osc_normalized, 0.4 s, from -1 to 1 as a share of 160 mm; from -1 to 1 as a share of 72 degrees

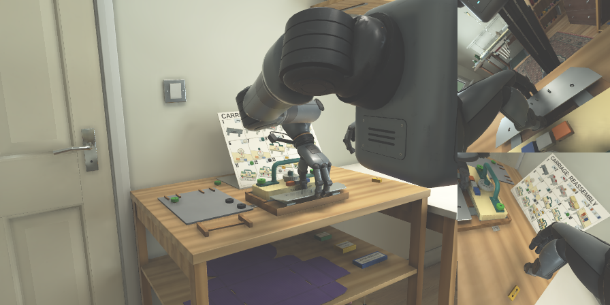R 703 -269 123, -1 -1 -100, 70 72 -1, 31, tips 17 23 124, 26 70 125, 6 71 125, -13 40 66. L 538 -4 50, 0 -1 -100, 98 22 0, 51, tips 17 -9 123, 26 -76 125, 6 -76 125, -14 -43 56. Base. Camera -379 467 356, 96 -23 -18, -24 -97 -4

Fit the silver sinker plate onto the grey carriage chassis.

[0.000, 0.000, 0.000, 0.000, 0.000, 0.000, 0.35, 0.000, 0.000, 0.000, 0.000, 0.000, 0.000, 0.000, 0.000, 0.000, 0.000, 0.000, 0.000, 0.003, 0.001, -0.023, -0.004, -0.005, -0.007, 0.25, 0.000, 0.000, 0.000, 0.000, 0.000, 0.000, 0.000, 0.000, 0.000, 0.000, 0.000, 0.000, 0.000, 0.000, 0.000]
